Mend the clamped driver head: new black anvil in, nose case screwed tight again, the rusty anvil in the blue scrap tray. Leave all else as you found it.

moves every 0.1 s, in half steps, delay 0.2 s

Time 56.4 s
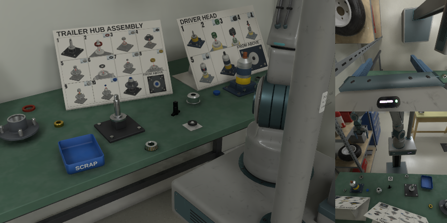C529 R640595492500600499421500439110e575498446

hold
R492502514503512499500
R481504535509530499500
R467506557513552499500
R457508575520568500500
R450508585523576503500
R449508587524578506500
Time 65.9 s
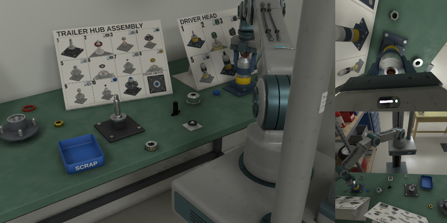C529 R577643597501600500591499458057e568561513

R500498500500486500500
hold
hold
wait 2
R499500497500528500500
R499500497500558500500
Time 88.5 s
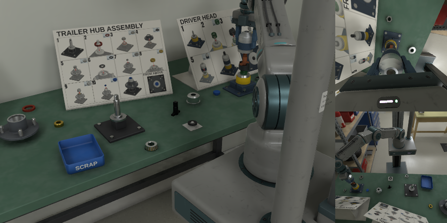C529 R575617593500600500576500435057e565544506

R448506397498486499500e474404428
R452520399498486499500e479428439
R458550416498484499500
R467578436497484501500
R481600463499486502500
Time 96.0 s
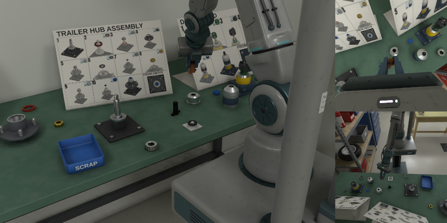C529 R517620550493584554599499514016e536506460

R407500423499478502500
R407500423499478502500
R407500423499478502500
R408500426500478500500
R409500424502478501500
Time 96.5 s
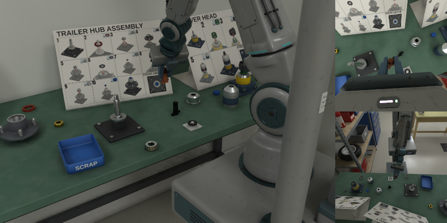C529 R491620529481584550594500535016e529504449

R407500423501478503500
R407500423501478503500
R409500424501480503500
R407500423503480503500
R407502423503478503500
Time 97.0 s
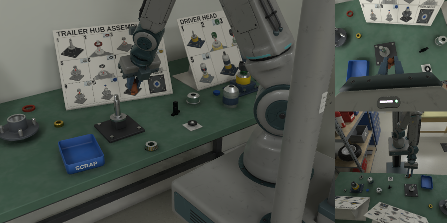C529 R469620511472584547586501550016e521504437

R409514424504478502500
R412526427504478502500
R416544431503478503500
R425560437503478503500e430546466
R438574447505480504500e425556468
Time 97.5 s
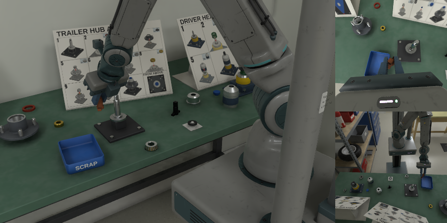C529 R444627490460581542574501568016e508510426

R449580456506482502500
R466568472504486502500
R479548482503490503500
R492524492501494503500
R499508497
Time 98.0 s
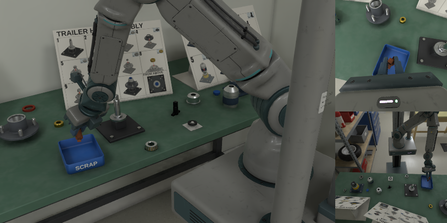C529 R433643482454579540565500576016e492524419

hold
hold
R500514500
R500532500
R500550500
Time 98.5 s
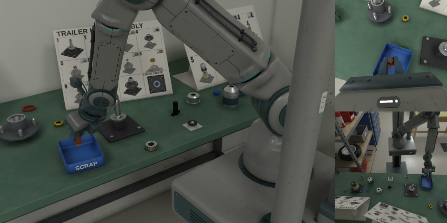C529 R433646481453579539564500577016e491525419

R500556500
R502546501
R500530500
R500516500
R500510500500500500528
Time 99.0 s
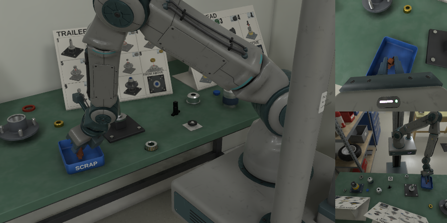C529 R433657482453579539564500577016e483535418

hold
hold
R502500501
hold
hold
hold
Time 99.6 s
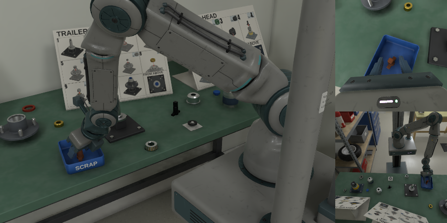C529 R433658482453579539564500577044e482536418

R506478496
R509454493500500500520
R518426495500504500500
R525412502498506499500
R539406521496512498500
R550410541496516498500
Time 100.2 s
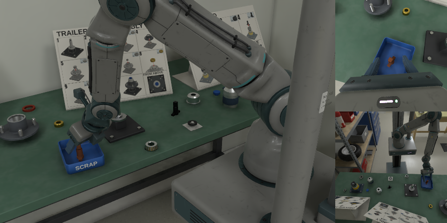C529 R437645481454579540565500576064e491525417

R562424557497520497500
R572440566497520497500
R579458573496520498500
R582472579496520498500
R583486579496520498500
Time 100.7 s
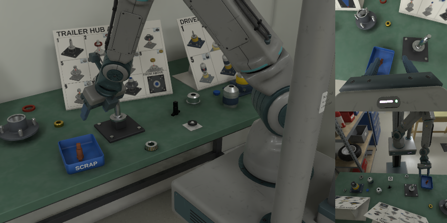C529 R453627495462581544577501564064e510509427

R585494580497520497500
R587500581499520497500
R585500580498520499500
R585502580498520499500
R586504583499520497500
